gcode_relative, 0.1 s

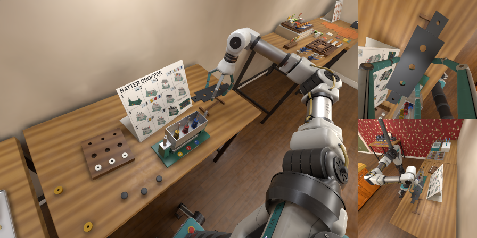R 460 -498 1050, 1 6 -100, -98 19 0, 97, tips 0 -61 199, 45 26 200, -44 27 199. Base. Camera 216 175 1627, 34 -53 -78, -73 -67 13

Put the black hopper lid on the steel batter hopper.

G91 G1 X-4.4 Y24.6 Z13.7 A-0.4 B0.0 C0.5 S82.0
